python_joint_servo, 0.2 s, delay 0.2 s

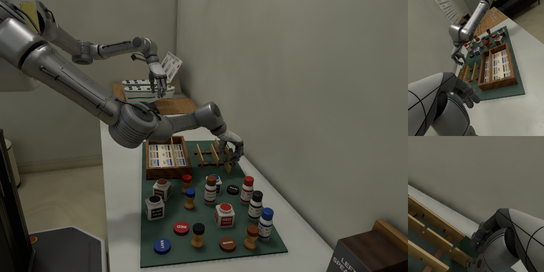R joints 48 25 -59 66 21 -58 67, 783 -164 68, 0 0 -100, 99 -15 0, 16, tips 16 34 134, 25 67 136, 7 67 136, -11 43 71. L joints 24 56 -20 111 84 -75 -34, 573 310 211, 0 0 -100, -34 94 0, 60, tips 12 -13 134, 26 -89 136, 7 -89 135, -11 -44 71. Torso joints 819. Base. Camera 310 -1050 636, 33 84 -43, 94 -34 7
right.servo_j([0.829, 0.443, -1.028, 1.150, 0.359, -1.015, 1.164])
right.gripper.move(0.016)
right.move_thumb(0.016, 0.034, 0.134)
right.move_index(0.025, 0.067, 0.136)
right.move_middle(0.007, 0.067, 0.136)
right.move_ring(-0.011, 0.043, 0.071)
left.servo_j([0.420, 0.978, -0.343, 1.929, 1.465, -1.304, -0.587])
left.gripper.move(0.060)
left.move_thumb(0.012, -0.013, 0.134)
left.move_index(0.026, -0.089, 0.136)
left.move_middle(0.007, -0.089, 0.135)
left.move_ring(-0.011, -0.044, 0.071)
torso.move(0.819)
base.move(0.000, 0.000, 0.000)

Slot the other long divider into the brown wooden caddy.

right.servo_j([0.818, 0.413, -1.036, 1.084, 0.337, -0.966, 1.170])
right.move_thumb(0.016, 0.035, 0.134)
left.move_thumb(0.013, -0.013, 0.134)
left.move_index(0.026, -0.089, 0.135)
left.move_ring(-0.011, -0.044, 0.072)
